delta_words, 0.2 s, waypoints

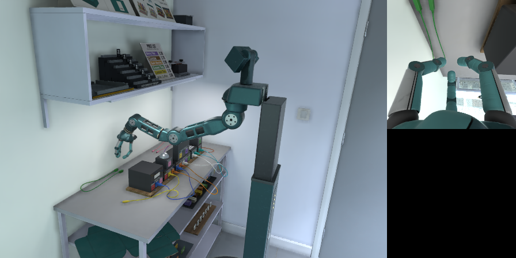R -416 671 1565, -25 93 -27, 55 -10 -83, 27, tips 0 -21 153, 20 11 152, -19 11 152. Base. Camera 1671, 1 30 95, 100 -4 0

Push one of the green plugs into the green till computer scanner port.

R left 10 away 50 tipaway 13 ccw 11 tipright 1 open 1t500499500i500500500m500500500 B500500500
